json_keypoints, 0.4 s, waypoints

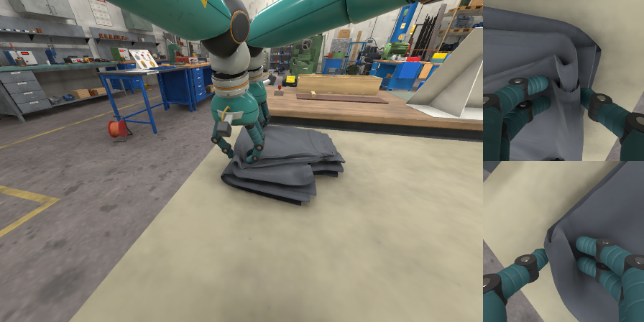R 683 -278 65, 27 -22 -94, -93 -30 -20, 27, tips 0 -23 145, 12 21 147, -12 21 146. L 515 -162 62, 17 -17 -97, 60 80 -3, 27, tips 0 23 145, 12 -23 147, -12 -20 147. Base. Head -22 32. Camera 191 -34 259, 79 -32 -53, -38 -93 0
{"right": {"points": [650.3, -251.5, 177.9, 704.6, -270.5, 70.0, 661.2, -284.7, 60.7], "thumb": [0.0, -22.7, 145.4], "index": [11.5, 20.6, 146.6], "middle": [-11.5, 21.4, 146.4]}, "left": {"points": [494.5, -141.3, 178.2, 529.0, -142.6, 60.9, 500.6, -180.4, 62.5], "thumb": [0.0, 22.5, 145.4], "index": [11.5, -23.4, 146.8], "middle": [-11.5, -20.4, 146.7]}, "base": [0.0, 0.0, 0.000], "head": [-0.385, 0.558]}

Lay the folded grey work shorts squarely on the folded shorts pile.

{"right": {"points": [650.7, -250.7, 179.1, 699.3, -271.5, 70.0, 667.3, -282.0, 63.1], "thumb": [0.0, -16.1, 143.5], "index": [11.5, 15.2, 144.7], "middle": [-11.5, 15.2, 144.8]}, "left": {"points": [494.8, -140.6, 179.1, 524.1, -148.8, 62.1, 506.1, -172.9, 63.1], "thumb": [0.0, 14.2, 143.3], "index": [11.5, -14.6, 145.3], "middle": [-11.5, -13.8, 145.2]}, "base": [0.1, 0.1, 0.000]}
